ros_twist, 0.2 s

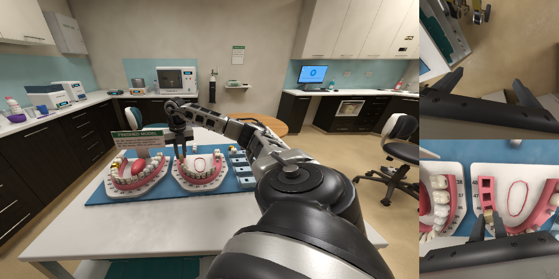R 453 -433 948, 0 0 -100, -60 -80 0, 19. L 377 298 1240, 0 0 -100, 0 100 0, 110. Base. Head -58 28. Camera 88 -77 1287, 47 -75 -47, -85 -53 0

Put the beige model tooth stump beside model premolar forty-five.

right_twist: {linear: {x: 0.000, y: 0.000, z: -0.022}, angular: {x: 0.00, y: 0.00, z: 0.00}}
right_gripper: {position: 0.000}
left_twist: {linear: {x: 0.000, y: 0.000, z: 0.000}, angular: {x: 0.00, y: 0.00, z: 0.00}}
left_gripper: {position: 0.110}
cmd_vel: {linear: {x: 0.000, y: 0.000}, angular: {z: 0.00}}
head: {pan: 0.00, tilt: 0.00}
